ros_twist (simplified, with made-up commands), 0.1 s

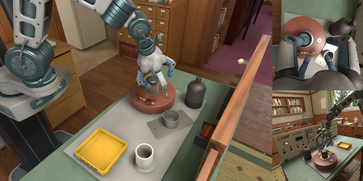R 568 270 163, 18 32 -93, 71 -70 -10, 79, tips 0 -49 157, 48 0 157, 0 48 157, -48 0 157. Camera 767 -296 584, -37 69 -63, 89 46 -3

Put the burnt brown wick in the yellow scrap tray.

twist: {linear: {x: -0.094, y: 0.085, z: 0.028}, angular: {x: 0.59, y: 0.28, z: -0.93}}
gripper: {position: 0.081}
thumb: {thumb_x: 0.000, thumb_y: 0.000, thumb_z: 0.000}
index: {index_x: 0.000, index_y: 0.000, index_z: 0.000}
middle: {middle_x: 0.000, middle_y: 0.000, middle_z: 0.000}
ring: {ring_x: 0.000, ring_y: 0.000, ring_z: 0.000}
